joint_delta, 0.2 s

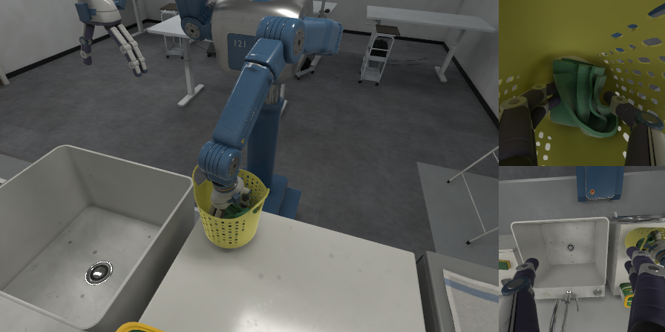R joints 161 0 84 0 -76 -90, 547 -225 392, 0 0 -100, 0 100 0, 126, tips 0 -75 146, 12 74 147, -12 74 147. L joints 109 -15 57 6 -63 -19, 611 102 47, -21 4 -98, -85 49 20, 64, tips 0 41 146, 12 -40 147, -12 -40 147. Torso joints 774. Camera 1067 277 650, -72 -21 -66, -31 95 4

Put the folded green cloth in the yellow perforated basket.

L499499497496494505477t500488500i500511500m500512500
